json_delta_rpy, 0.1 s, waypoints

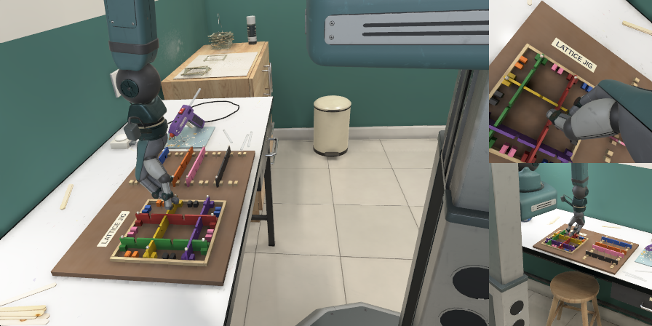R 423 112 825, -61 -3 -79, 79 4 -61, 0, tips 45 48 117, 21 49 121, 6 40 64. Base. Camera 38 565 1219, 39 -78 -50, -91 -40 -8

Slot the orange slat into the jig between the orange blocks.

{"arm": {"position": {"x": 4.4, "y": -6.5, "z": 8.1}, "rotation": {"roll": -0.2, "pitch": 0.1, "yaw": -1.3}, "thumb": {"thumb_x": 0.7, "thumb_y": -0.3, "thumb_z": 0.1}, "index": {"index_x": -0.5, "index_y": -0.3, "index_z": 0.1}, "middle": {"middle_x": 0.0, "middle_y": 0.0, "middle_z": -0.1}}, "base": {"forward": -0.2, "left": 0.0, "turn_left": 0.0}}
